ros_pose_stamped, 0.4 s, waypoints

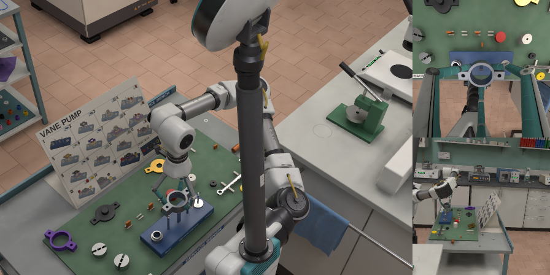R 372 -49 151, 1 0 -100, -48 -88 0, 60, tips 0 -36 199, 31 18 199, -33 19 199. Camera -281 596 1375, 45 -53 -72, -73 -68 5
pose: {position: {x: 0.3723, y: -0.0488, z: 0.1509}, orientation: {x: -0.968, y: 0.250, z: -0.003, w: 0.001}}
gripper: {position: 0.0603}
thumb: {thumb_x: 0.0000, thumb_y: -0.0359, thumb_z: 0.1990}
index: {index_x: 0.0313, index_y: 0.0178, index_z: 0.1991}
middle: {middle_x: -0.0326, middle_y: 0.0189, middle_z: 0.1993}

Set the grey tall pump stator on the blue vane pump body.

pose: {position: {x: 0.3675, y: -0.0491, z: 0.1476}, orientation: {x: -0.966, y: 0.257, z: 0.003, w: 0.002}}
gripper: {position: 0.0456}
thumb: {thumb_x: 0.0000, thumb_y: -0.0194, thumb_z: 0.1956}
index: {index_x: 0.0103, index_y: 0.0068, index_z: 0.1941}
middle: {middle_x: -0.0105, middle_y: 0.0051, middle_z: 0.1933}
